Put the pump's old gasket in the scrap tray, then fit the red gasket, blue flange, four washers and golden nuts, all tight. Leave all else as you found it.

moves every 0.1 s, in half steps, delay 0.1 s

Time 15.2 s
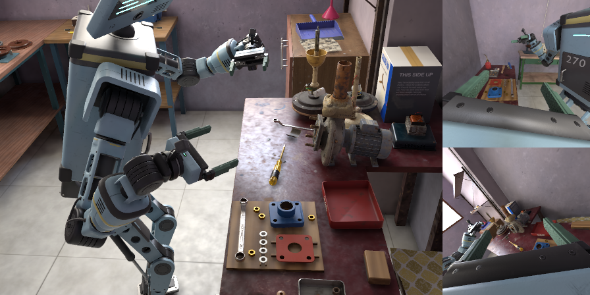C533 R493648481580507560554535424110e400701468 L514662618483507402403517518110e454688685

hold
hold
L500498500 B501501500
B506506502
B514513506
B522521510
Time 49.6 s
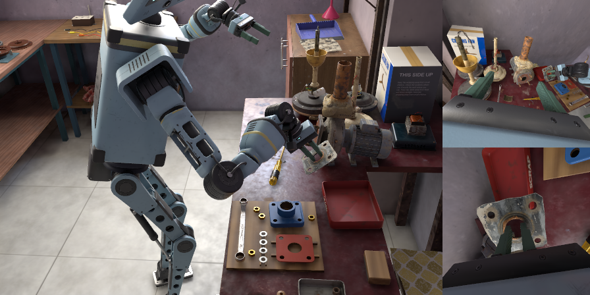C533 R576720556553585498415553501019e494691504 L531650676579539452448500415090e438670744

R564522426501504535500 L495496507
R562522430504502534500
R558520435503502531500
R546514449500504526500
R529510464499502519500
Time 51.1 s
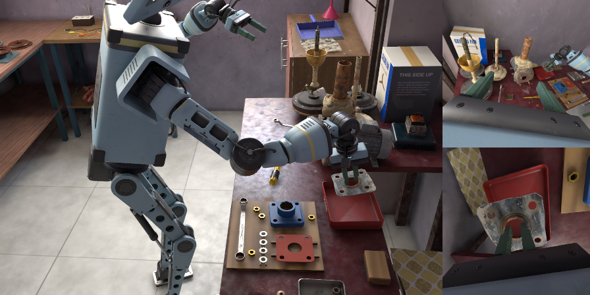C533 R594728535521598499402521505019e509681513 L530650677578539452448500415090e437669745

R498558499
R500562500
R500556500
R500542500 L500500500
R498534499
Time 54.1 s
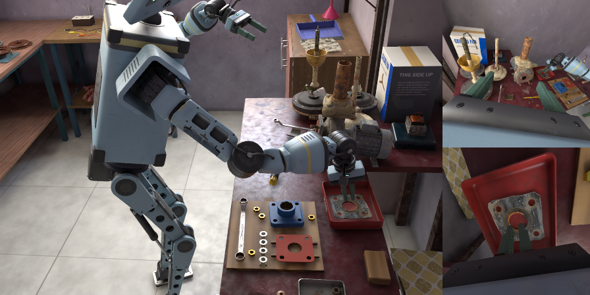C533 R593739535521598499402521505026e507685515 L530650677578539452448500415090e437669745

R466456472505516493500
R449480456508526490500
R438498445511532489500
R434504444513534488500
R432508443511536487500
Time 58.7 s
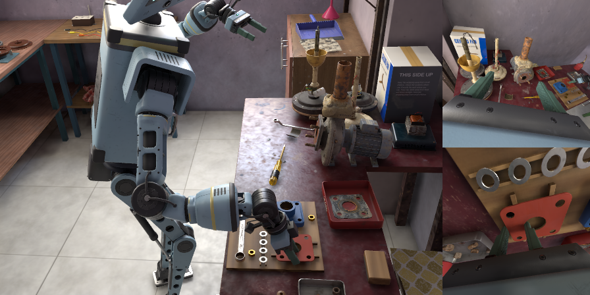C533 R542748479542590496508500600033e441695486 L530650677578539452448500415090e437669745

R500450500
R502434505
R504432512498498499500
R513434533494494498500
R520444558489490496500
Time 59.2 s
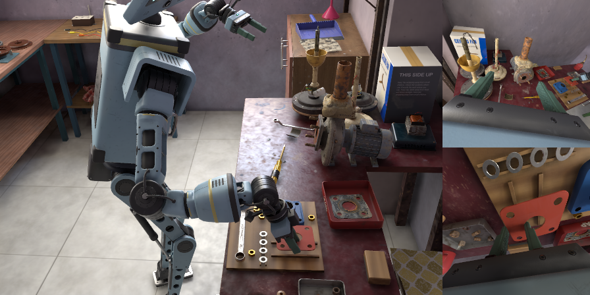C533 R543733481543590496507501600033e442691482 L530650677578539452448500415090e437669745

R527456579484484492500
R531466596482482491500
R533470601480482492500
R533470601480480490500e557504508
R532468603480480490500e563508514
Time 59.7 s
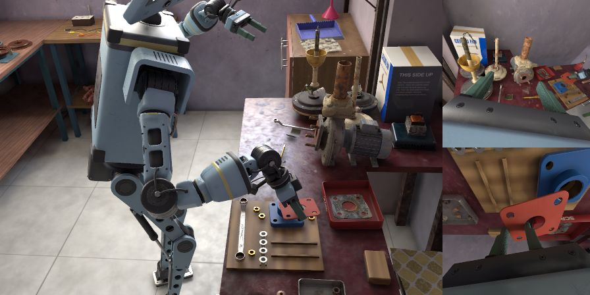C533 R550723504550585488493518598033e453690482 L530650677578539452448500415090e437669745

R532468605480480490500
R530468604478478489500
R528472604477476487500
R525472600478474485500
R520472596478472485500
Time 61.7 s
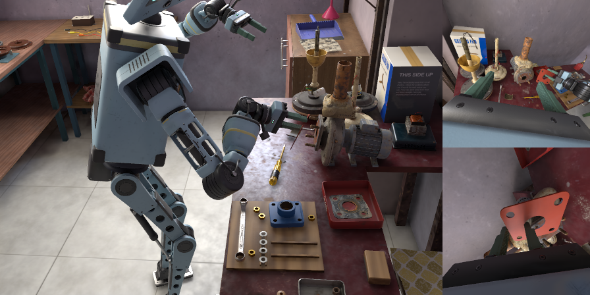C533 R562699591595530509469593521033e491700513 L530650677578539452448500415090e437669745

R496484563479472483500e523490513
R499490566479474483500e525490518
R506496567482476484500e522494526
R517504567487482489500e520500536
R525516562492490493500e519504544
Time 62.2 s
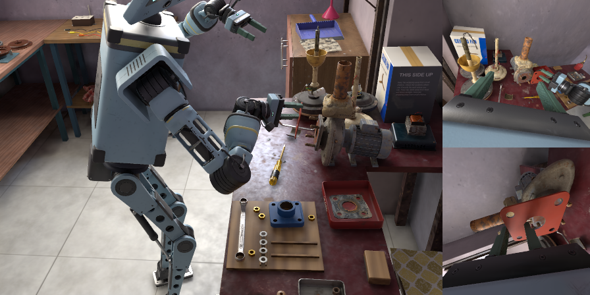C533 R563696610594518528483598496033e497699520 L530650677578539452448500415090e437669745

R527520552
R525518540
R515512521
hold
hold
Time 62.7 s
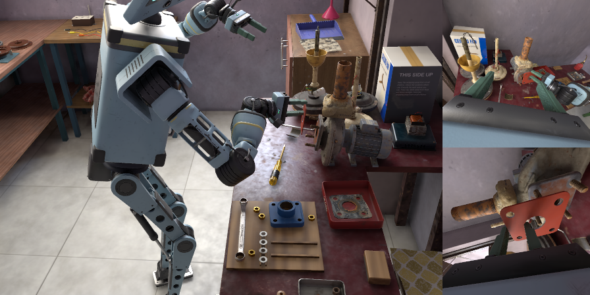C533 R568700619594517529484599494033e500700528 L530650677578539452448500415090e437669745

hold
R499518502499500502500
R499538502
R499548502500500504500
R501550503
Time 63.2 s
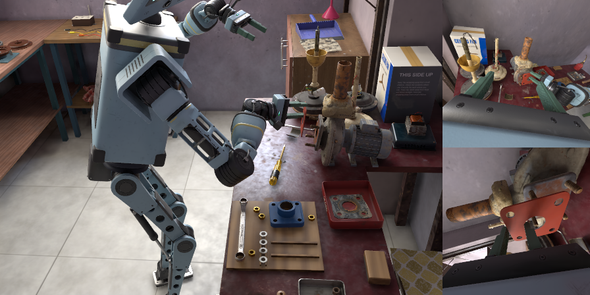C533 R568705619594518529483598494033e498702528 L530650677578539452448500415090e437669745

R501546503499500504500
R503540503
R508526501501500503500
R513514499
hold
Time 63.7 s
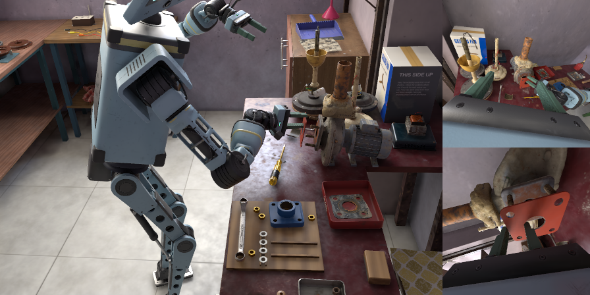C533 R569715619593521529480598494033e496704530 L530650677578539452448500415090e437669745

R504500500
hold
hold
hold
R503500499
R507502498
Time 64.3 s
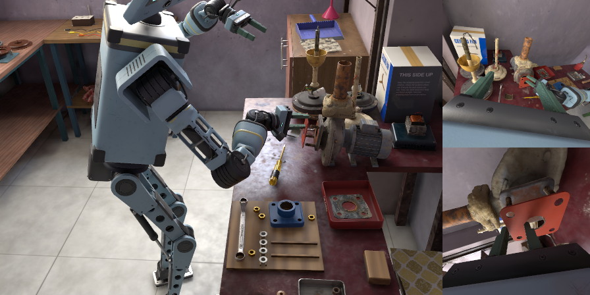C533 R571716619593521529480598495033e496703530 L530650677578539452448500415090e437669745

R512502498
R512500498
R510500497
R510502497
R509502499
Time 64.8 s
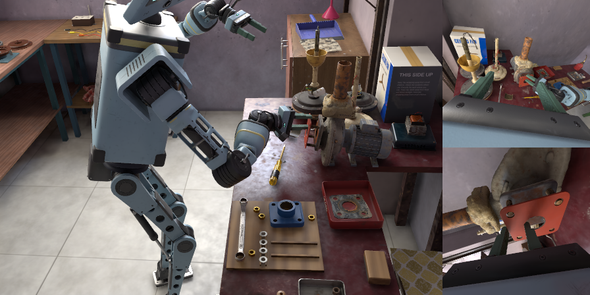C533 R573716619593521529480598495033e497703530 L530650677578539452448500415090e437669745

R509502499
R509502499e509492499
R512500498
R512500498
R510502497
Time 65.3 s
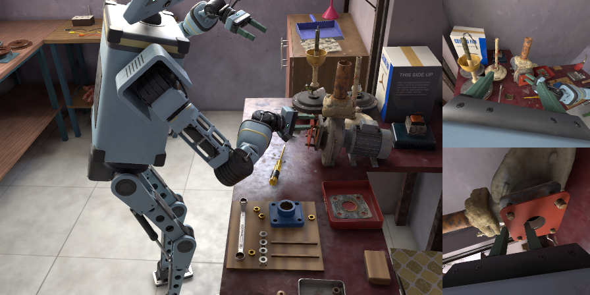C533 R576716618593521529480598494033e499701530 L530650677578539452448500415090e437669745

R509502499
R509502499
R511502500
R512502498
R510500497
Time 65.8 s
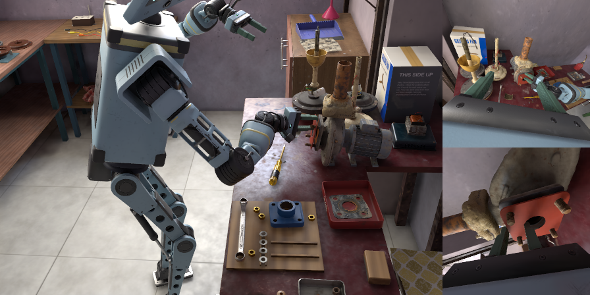C533 R579717618593521529480598495033e499701531 L530650677578539452448500415090e437669745

R509500499
hold
hold
hold
R500500500498500499511
hold
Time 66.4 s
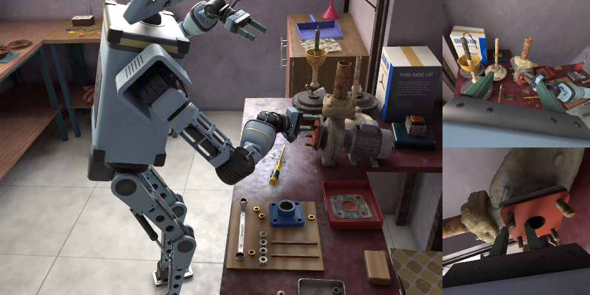C533 R580717618593521529480598494035e500701531 L530650677578539452448500415090e437669745

R500500500500500500500
hold
hold
hold
R475496503
R450490506
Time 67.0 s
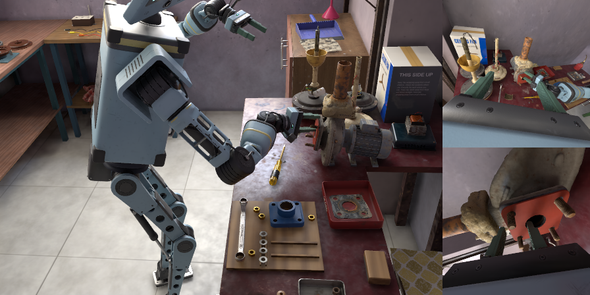C533 R578717618593521529480598494044e499701530 L530650677578539452448500415090e437669745

R434488508
R432486508500500500530
R436486498504504501500
R444488484509508504500e477514487
R469494460516514508500e479508477
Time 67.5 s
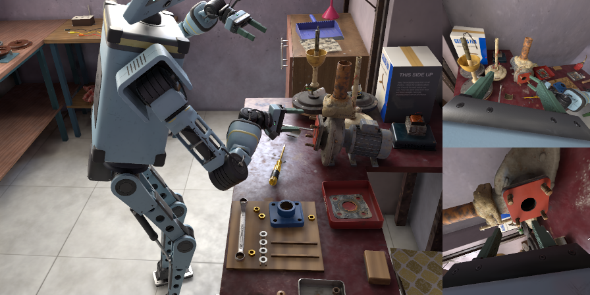C533 R560713617594522526478597499074e493705528 L530650677578539452448500415090e437669745

R497498437523520511500e479504470
R515502424527524513500e479500466
R520506422526526515500e481498467
R522504423525526514500e483496467
R520506422525524512500e483496467
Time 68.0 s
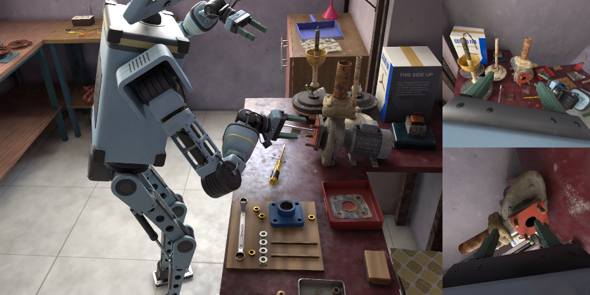C533 R564714599595529513469592526074e488705519 L530650677578539452448500415090e437669745

R518506423527524513500e484496466
R515506424526524515500e485494468
R512504427526524515500e484492470
R506504429526524515500e484492470
R500506429524524516500
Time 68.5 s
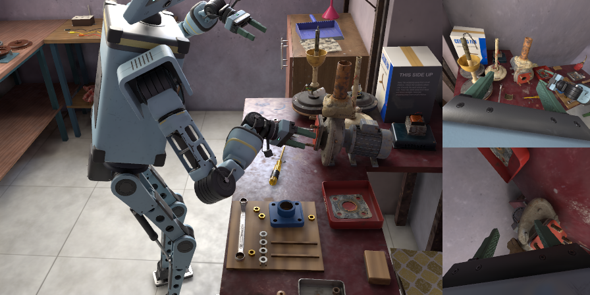C533 R567715579592540500467577554074e483703510 L530650677578539452448500415090e437669745

R495506431523524518500
R492504434525524518500
R486506437525524518500
R482504437523524518500
R477504439523524518500
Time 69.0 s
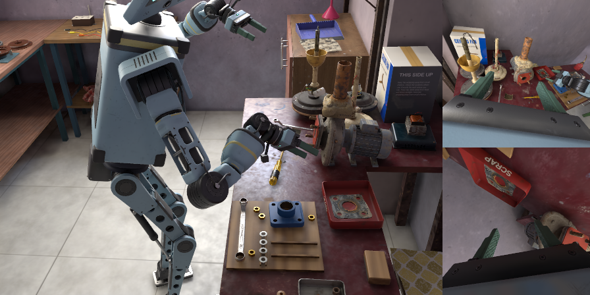C533 R564716561583556492470556577074e478701502 L530650677578539452448500415090e437669745

R472504440522524520500e479482466
R469504443523522522500e480478464
R464504445523522522500e475480464
R459506447522522521500
R456504448522522521500
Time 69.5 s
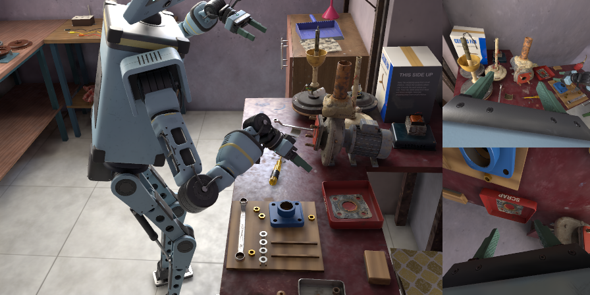C533 R555718545568573490479532592074e471696492 L530650677578539452448500415090e437669745

R456502448523522522500
R456502448523522522500
R456504448522522521500
R455508450522522521500
R460516454522520520500
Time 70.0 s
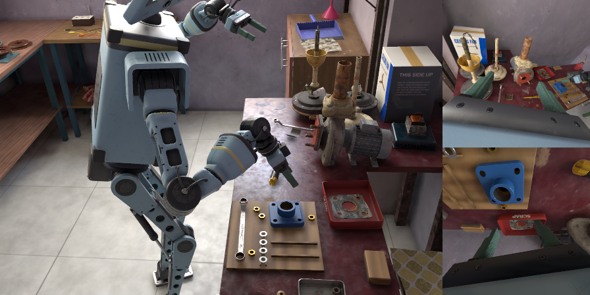C533 R543719531550586495494509599074e460691484 L530650677578539452448500415090e437669745

R473538466516516515500
R487556478509510510500
R500560489
R505550498
R502528501
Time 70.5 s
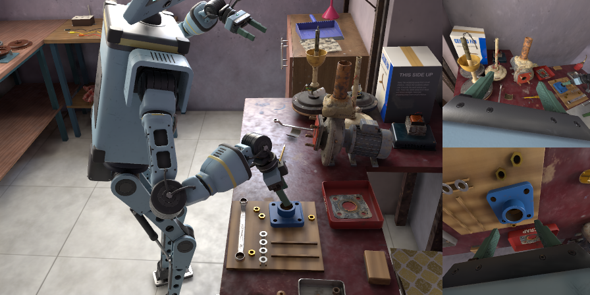C533 R540732526543590499502500600074e452694485 L530650677578539452448500415090e437669745

R500508500
hold
hold
R504516500502502501500
R507532498
R505538498500502500500
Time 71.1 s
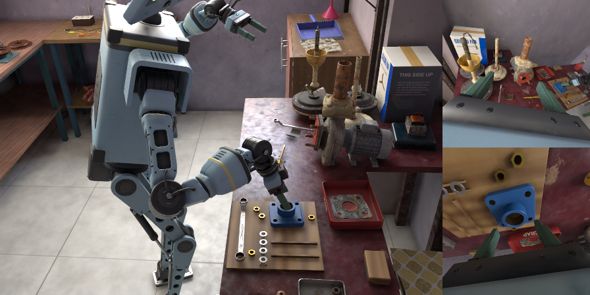C533 R541735526542591499503499600074e452695486 L530650677578539452448500415090e437669745

R503534499
R500530500
R500528500
R500518500
hold
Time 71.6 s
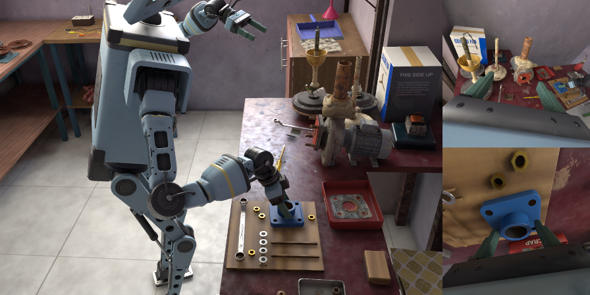C533 R541743526543590499503500600074e451698488 L530650677578539452448500415090e437669745

hold
R500500500500500500460
R500500500500500500460
R500500500500500500460
R500500500500500500460
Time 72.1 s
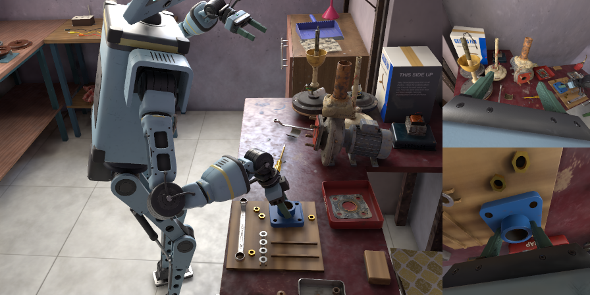C533 R541743526543590499503500600056e451698488 L530650677578539452448500415090e437669745

R500500500500500500490
R500500500500500500490
R500500500500500500490
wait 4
R500474500
R499448502
R507420505499498497500
R506406513496496494500
R507416531487492489500
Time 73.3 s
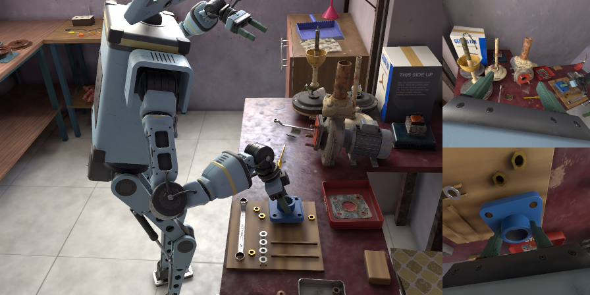C533 R541732527542591498502501600056e454694486 L530650677578539452448500415090e437669745

R512436550480486486500
R515456564476482484500
R517464571473482481500
R514470574472480483500
R513472576472480483500
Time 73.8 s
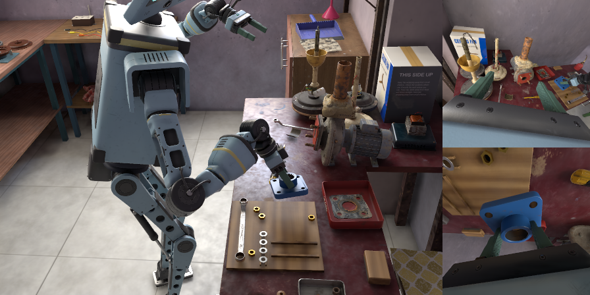C533 R544722541554583486491522597056e469697492 L530650677578539452448500415090e437669745

R512474574472480483500
R512476574473480481500
R513474570473478481500
R511478571472478483500
R509480568472478483500
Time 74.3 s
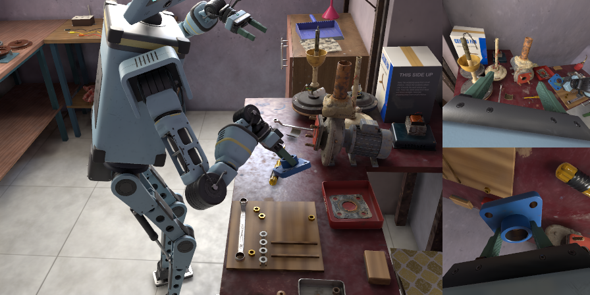C533 R548718560569569479478548585056e481703506 L530650677578539452448500415090e437669745

R508482568473478481500
R508482566475476482500
R507486565474476483500
R505488562475476482500
R504488562475474482500
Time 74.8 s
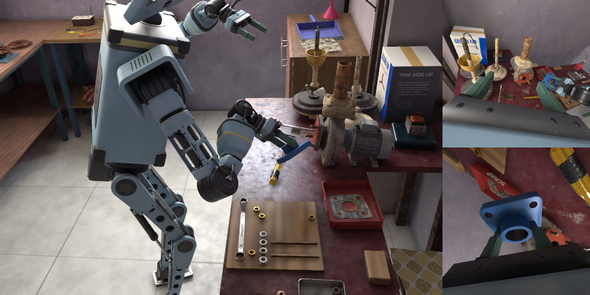C533 R551715578583552480471571564056e487705517 L530650677578539452448500415090e437669745

R504490560477474482500
R504492560477474482500
R502494559477474482500e520494519
R501494558477472482500
R499496556477472482500
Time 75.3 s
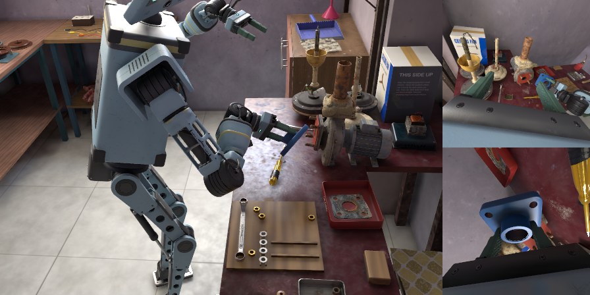C533 R552715595593537493469586540056e492704523 L530650677578539452448500415090e437669745

R499498556479472483500
R499498556479472483500
R499498558477472482500
R497498557477472482500e520490514
R499500556480472481500e520488514
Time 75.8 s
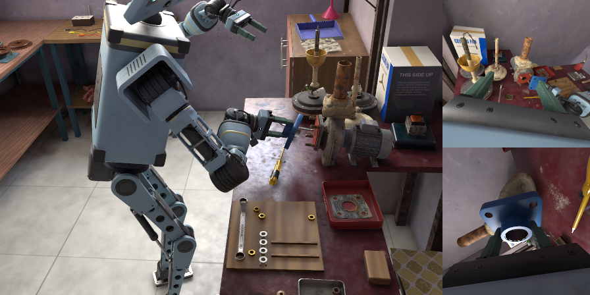C533 R552717612596524515475596510056e496702527 L530650677578539452448500415090e437669745

R505504552481472484500e518488514
R512510546482476484500e516488513
R524516527489486489500
R532518506494494493500
R523508496
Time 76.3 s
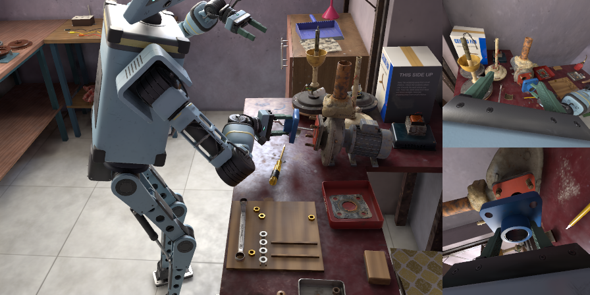C533 R556721621594519529482598494056e500700529 L530650677578539452448500415090e437669745

hold
R499492497
hold
R501494498502502494500
R510498497
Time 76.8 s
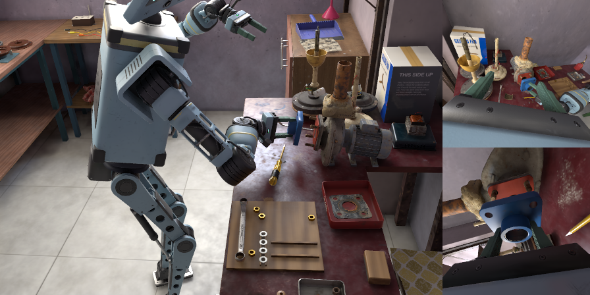C533 R558723621594519529483598493056e500700529 L530650677578539452448500415090e437669745

R517506496500500494500
R521504495
R517498496
R510494497
hold
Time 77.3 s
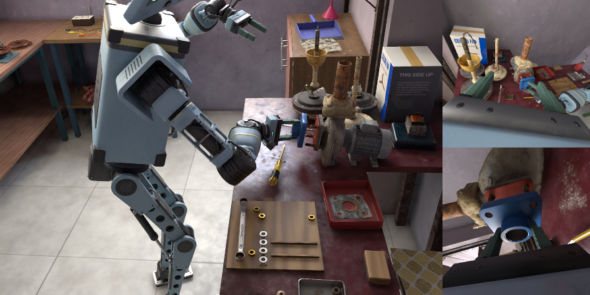C533 R563724620594517529484598493056e501699529 L531650677578539452448500415090e437669745

hold
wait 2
R498492499
R498490499
R498490499
hold
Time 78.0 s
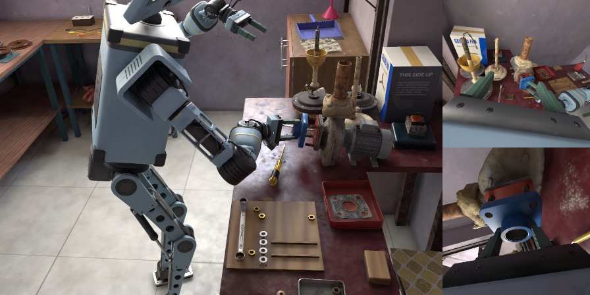C533 R563724620594518529484598493056e501699529 L530650677578539452448500415090e437669745

R497492501
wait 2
R501492498500500494500
R505492498
R508494497
R510494497500500496500
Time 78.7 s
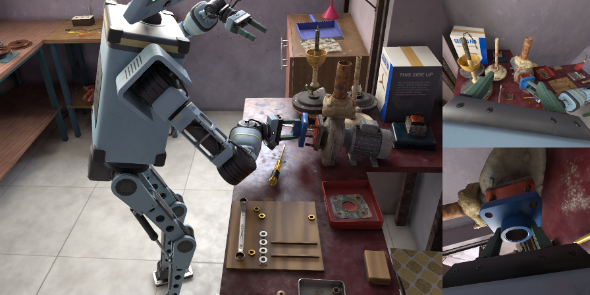C533 R564724620594517529485599493056e501699529 L530650677578539452448500415090e437669745

R510494497
R510494497
R510494497
R509494499
R509494499
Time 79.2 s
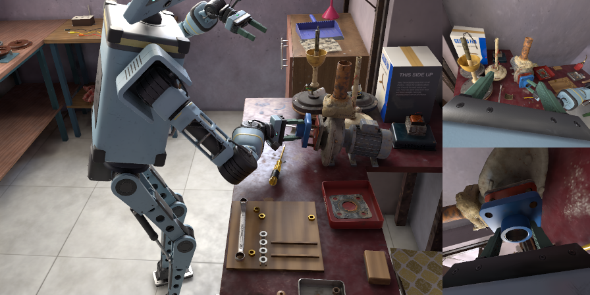C533 R567725619594517529485599493056e501699529 L530650677578539452448500415090e437669745

R509494499
R510494497
R509494499
R507494498
R507494498
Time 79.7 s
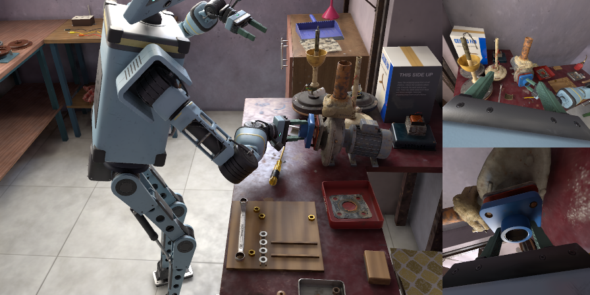C533 R570725619594517529485599493056e502698530 L530650677578539452448500415090e437669745

R510494497
R510494497
R509494499
R509494499e508492501
R510494497
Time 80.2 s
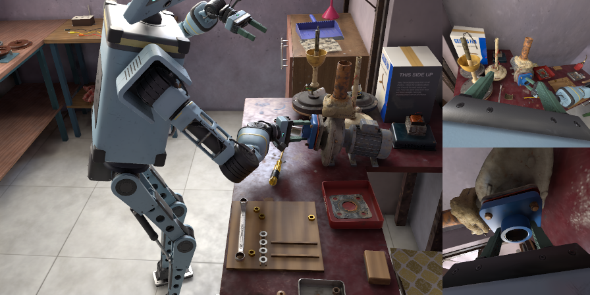C533 R572726619594517529485599493056e503697530 L530650677578539452448500415090e437669745

R510494497
hold
R498494499
hold
hold
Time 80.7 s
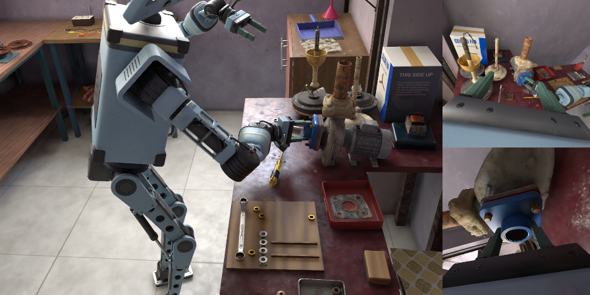C533 R573726618594517529485599493056e503697530 L530650677578539452448500415090e437669745

hold
hold
hold
R500494500500500500516
hold
hold
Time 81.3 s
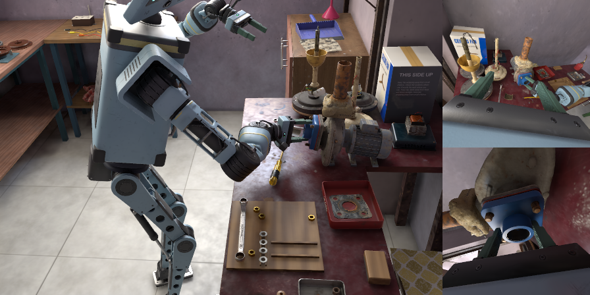C533 R573724618594517529484599493072e504696530 L530650677578539452448500415090e437669745

R496508499
hold
hold
hold
hold
hold
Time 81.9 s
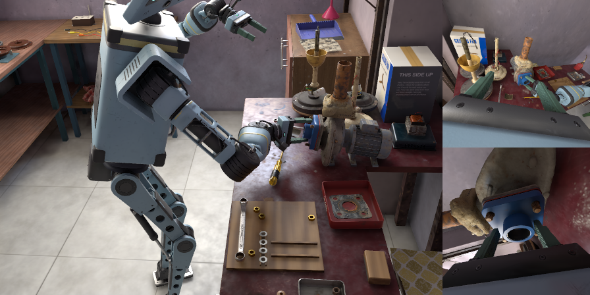C533 R573725618594517529485599493072e503697530 L530650677578539452448500415090e437669745

hold
R500500500
R502502501
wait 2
R496498500
R475494503
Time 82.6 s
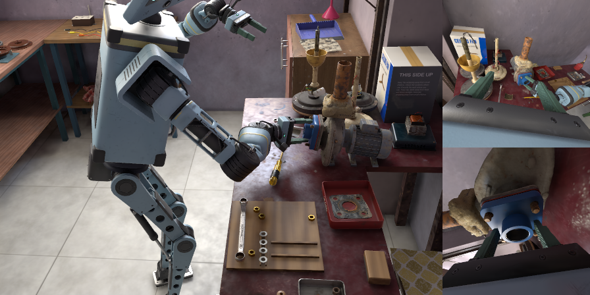C533 R573726618594517529485599493072e503697530 L530650677578539452448500415090e437669745

R453488505
R438486505501500503500
R433486501502502507470
R442490488503504519500e492502482
R456496474508506529500e496494473
